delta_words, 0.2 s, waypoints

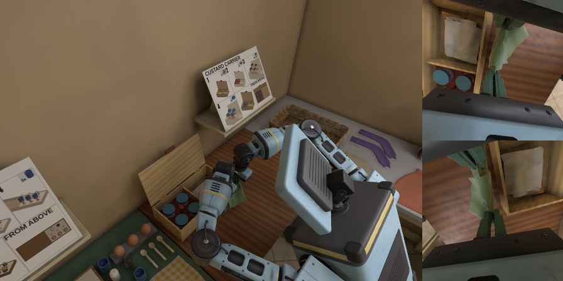R 121 986 843, -9 99 7, -74 -11 66, 9. L 56 985 768, 0 98 18, 74 12 -66, 2. Base. Camera 1141, 0 65 76, 100 0 0

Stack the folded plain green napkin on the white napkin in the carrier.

R left 14 down 8 away 11 tipaway 1 tipleft 1 close 3 L left 15 down 7 away 10 tipaway 1 ccw 1 open 3 B500500500
